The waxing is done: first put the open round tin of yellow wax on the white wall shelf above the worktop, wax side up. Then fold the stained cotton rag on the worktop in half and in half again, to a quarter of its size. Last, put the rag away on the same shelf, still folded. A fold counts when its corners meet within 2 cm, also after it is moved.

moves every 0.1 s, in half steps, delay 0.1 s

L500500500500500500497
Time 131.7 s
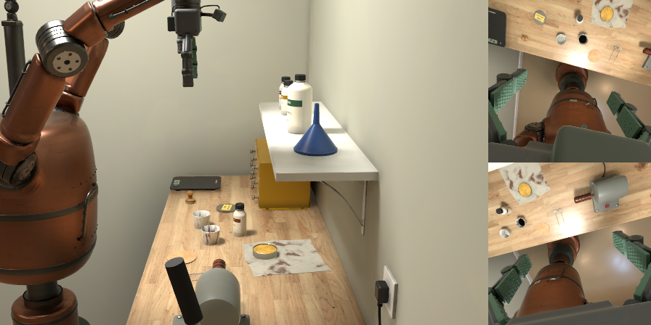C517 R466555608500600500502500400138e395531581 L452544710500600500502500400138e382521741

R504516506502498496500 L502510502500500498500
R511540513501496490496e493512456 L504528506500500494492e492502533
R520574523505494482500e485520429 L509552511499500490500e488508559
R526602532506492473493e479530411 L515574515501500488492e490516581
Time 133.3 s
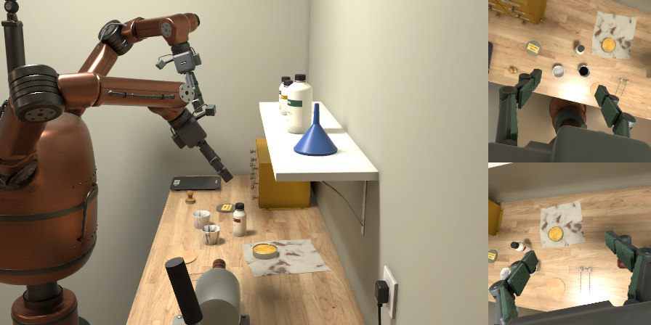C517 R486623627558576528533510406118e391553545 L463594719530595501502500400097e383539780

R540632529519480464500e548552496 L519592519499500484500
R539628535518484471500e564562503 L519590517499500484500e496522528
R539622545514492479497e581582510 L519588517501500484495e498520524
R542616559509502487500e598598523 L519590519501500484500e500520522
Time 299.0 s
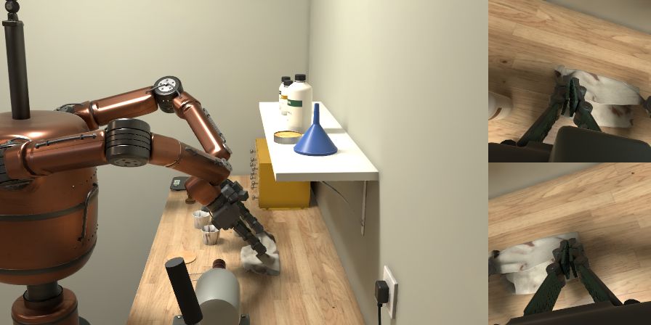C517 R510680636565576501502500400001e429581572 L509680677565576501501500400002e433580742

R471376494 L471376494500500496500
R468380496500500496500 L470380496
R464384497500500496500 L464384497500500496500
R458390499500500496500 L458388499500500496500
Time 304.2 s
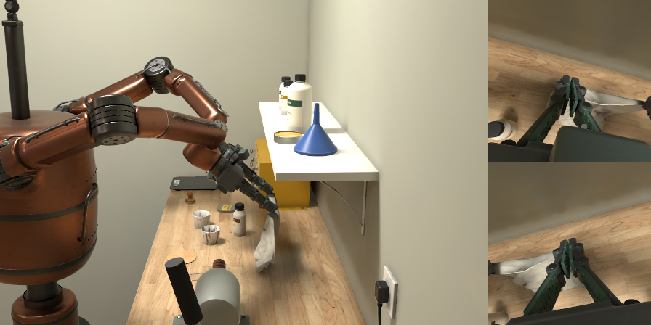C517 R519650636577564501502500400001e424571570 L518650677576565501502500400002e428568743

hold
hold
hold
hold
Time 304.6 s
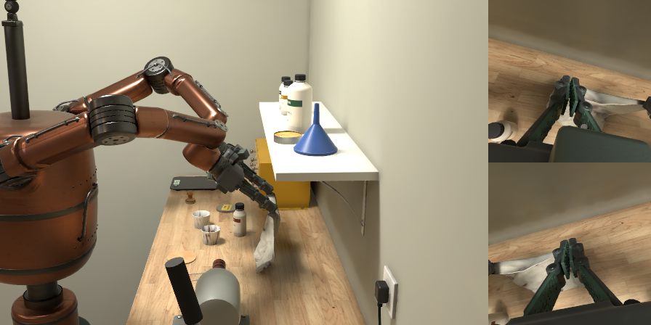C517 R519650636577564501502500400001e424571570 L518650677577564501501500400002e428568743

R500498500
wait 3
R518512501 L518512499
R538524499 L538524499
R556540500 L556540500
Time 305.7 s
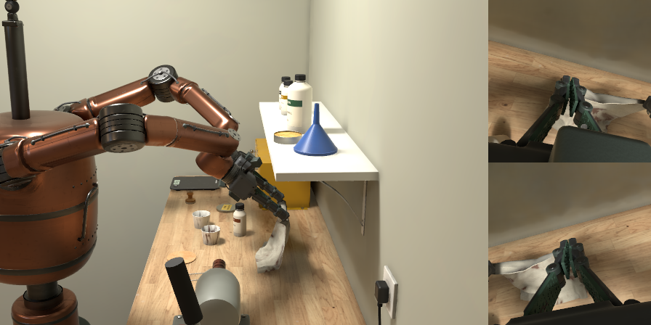C517 R530658636576565501502500400001e430579575 L529659677576565501501500400002e433578739

R550562500 L550562502
R548566500 L548566500
R544566501 L546564503
R540562501 L540562501
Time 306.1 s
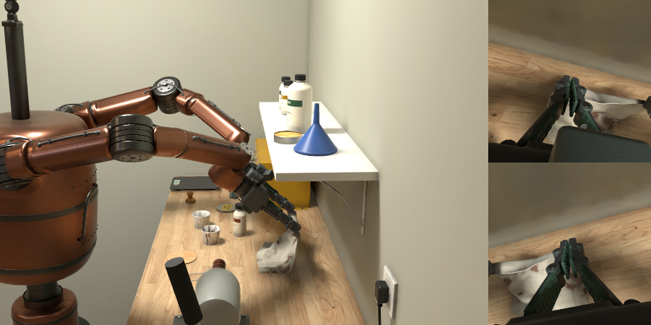C517 R538669636576565501502500400001e434587581 L537669677576565501501500400002e436588734

R532554500 L530554502
R500542500500500504500 L500542500500500504500
R466530501501500510500 L466530499501500508500
R438522499501500514500 L440524498499500514500
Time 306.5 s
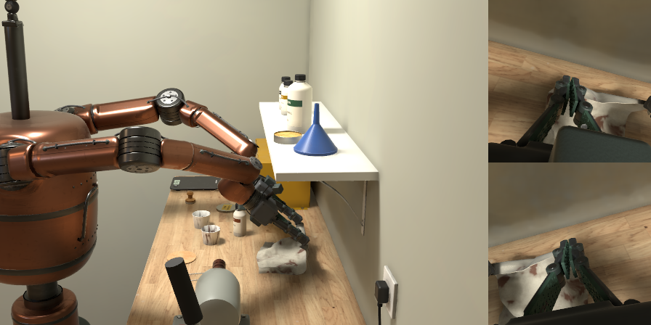C517 R542678636576565501502500400001e436593583 L541678677576565501501500400002e437595732

R426522497499500516500 L426524499499500516500
R426530499499500516500 L426530499499500518500
R430538499499500516500 L428536499499500518500
R436540499499500516500 L436538501501500516500
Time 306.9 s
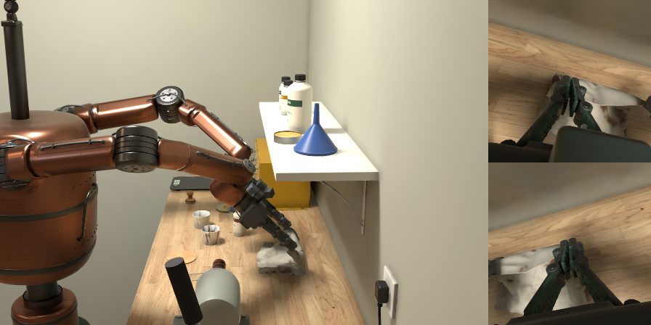C517 R531682636570571501502500400001e434591579 L530682677570572501501500400002e436592736

R442536498499500514500 L442534498499500514500
R462522499501500510500 L462522499
R480512499 L480512499
L494504500
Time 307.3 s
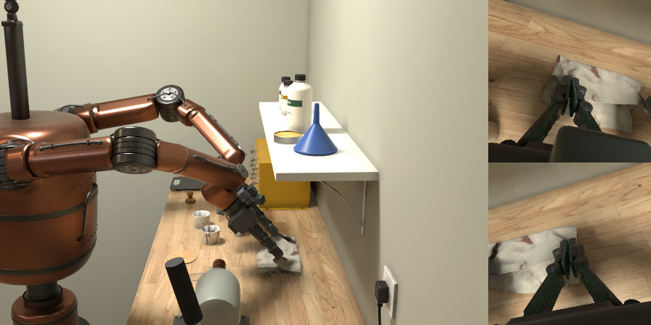C517 R523687635565576501502500400001e434591577 L522687677565576501501500400002e436592738

hold
hold
hold
R483506509500508500500 L495510508500510500500
R467516516500516500500 L489520517500518500500
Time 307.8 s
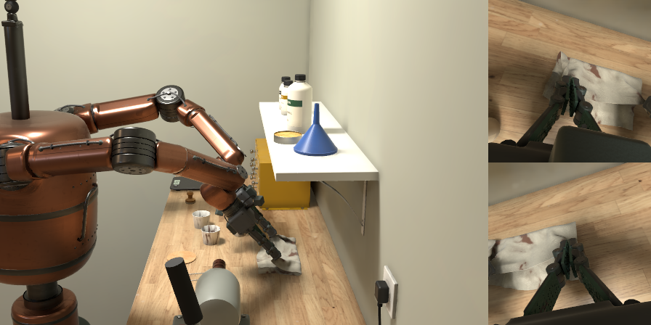C517 R522688636564576501502500400001e434591577 L521688677564577501501500400002e436592738

R456524523500524500500 L484528523500524500500
R454526523498524500500e513498545 L482530523500522500500
R459528519498518500500e511504535 L483528515500516500500
R467528510e508508521 L485524509
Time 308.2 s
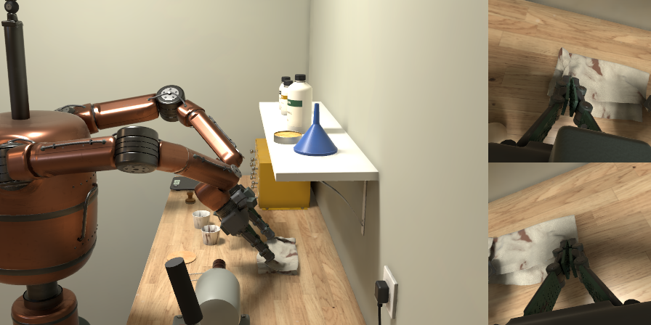C517 R517691639564577495492500400001e435592581 L519691680564577494491500400002e436593744

R478524504e505510510 L486518503
hold
hold
hold
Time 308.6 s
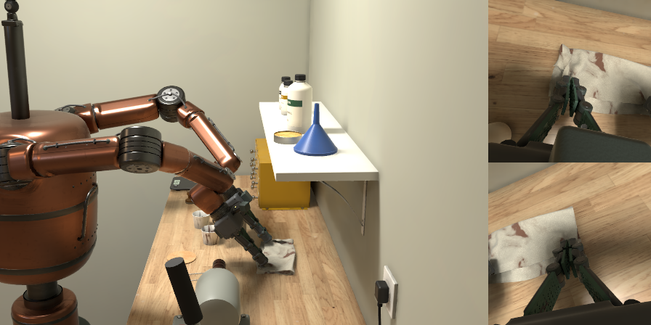C517 R512695640564576492487500401001e436593584 L517695681564576491487500401002e435594746

L500500500
hold
hold
hold
R490502501500496500500 L488502503500496500500
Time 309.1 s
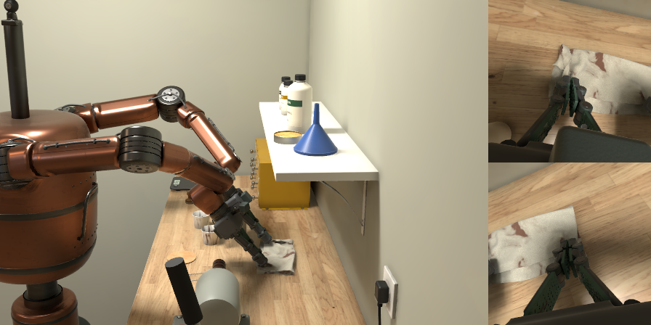C517 R512695640564577492487500401001e436593584 L517695681564577492487500401002e435594746

R482506501500492500500 L480506505500492500500
R478512502 L477510508500492500500
R484514501500494500500 L480512505500492500500
R492516503 L488516503
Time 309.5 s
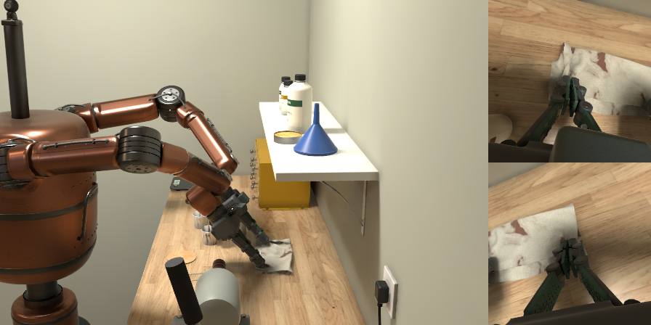C517 R510696640564577494491500400001e436593583 L514696682564576494491500400002e435594746

R498516502500498500510 L494520500500498500506
R498512502500500500508 L496514496
R498506500500500500513 L498506494500500500509
R498500502 L497500492
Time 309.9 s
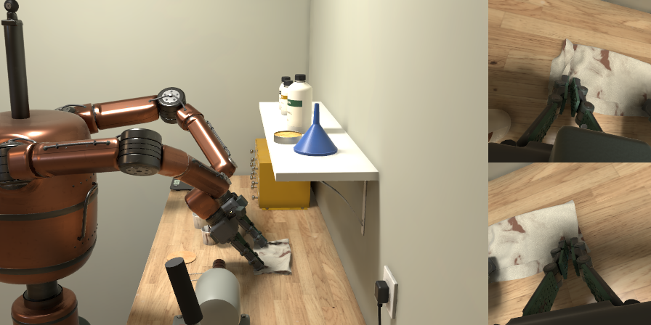C517 R509698641564577494492500400010e436594583 L513698681564576495492500400010e436595745

R498500502500500500514 L497500492
hold
hold
hold
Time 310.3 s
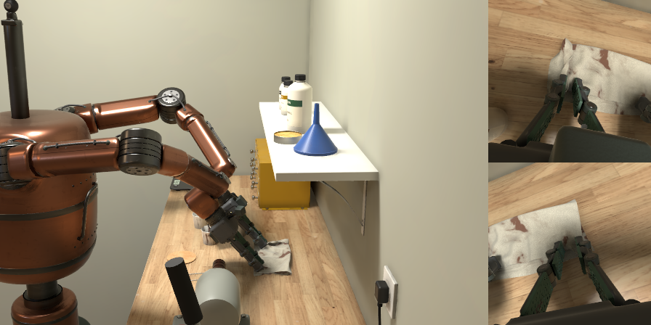C517 R509698641564576495492500400024e436594583 L513698680564577495492500400014e436595744

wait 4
R500500500500500500490 L500500500500500500496
R500498498500500500490 L500498500500500500493
R500498498500500500490
R500498498502500500491 L502498500
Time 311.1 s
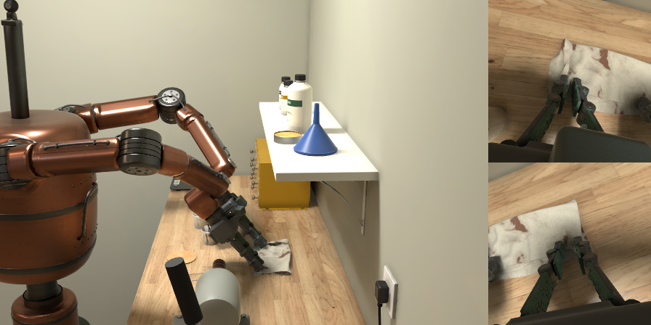C517 R509698641564576494492499400015e436594583 L513698680564577495492500400004e436595744

hold
R500498500500500500497
hold
hold
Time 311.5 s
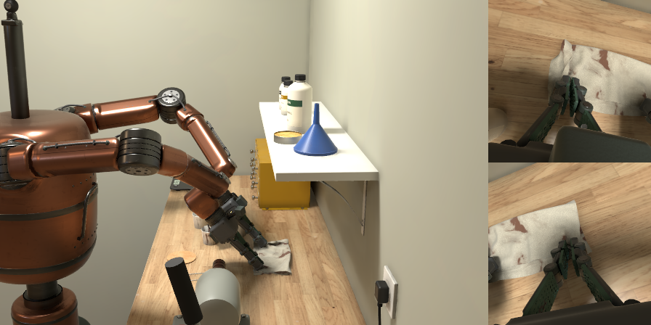C517 R509698641564576495492500400003e436594583 L513698680564577495492500400003e436595744

R500498500500500500505
hold
hold
hold
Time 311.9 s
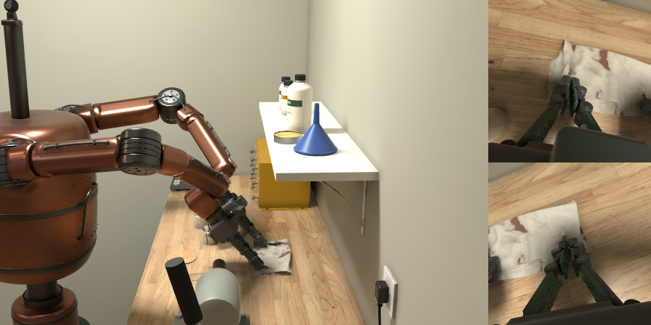C517 R509698641564577495492500400007e436594583 L513698680564577495492500400003e436595744

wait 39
R500500500500500500495 L498500500500500500495
hold
R500502498 L500500502
hold
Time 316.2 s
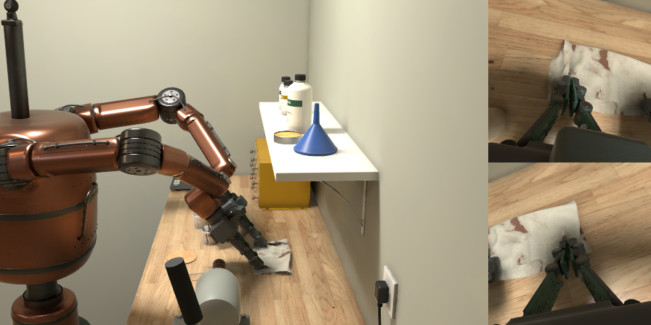C517 R509698641564577495492500400001e436594583 L513698680564577495492500400002e436595744

hold
hold
hold
R498484498 L498484500
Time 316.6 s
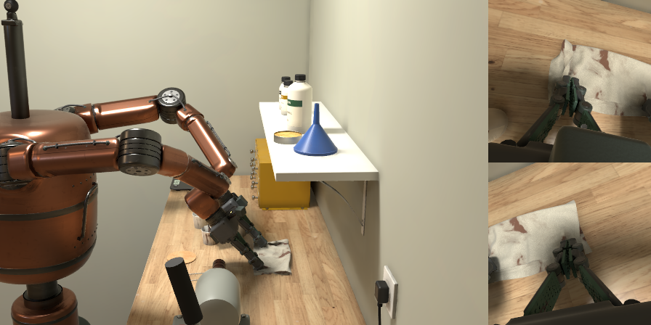C517 R509698640564577495492500400001e436594583 L514698681564577495492500400001e436595744

R500470498 L498470502
R500458496 L496456504e494466504
R498454496 L494454504
R498456496 L492456505
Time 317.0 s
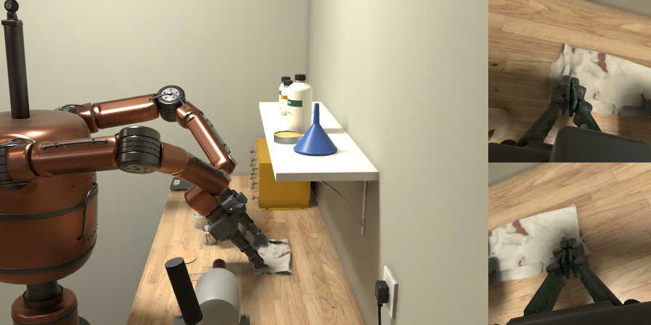C517 R509694640564576495492500400001e435591581 L513694681564576495492500400001e435591746

R500460496 L492458505
R500470498 L492470503
hold
hold
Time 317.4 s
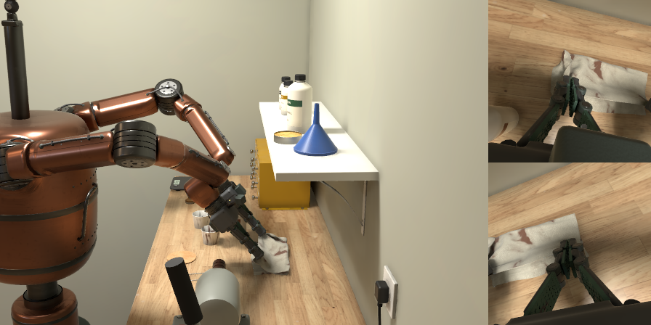C517 R509688640564577495492500400001e434587580 L512688682564577495492500400001e434587747

L500500500
hold
hold
hold
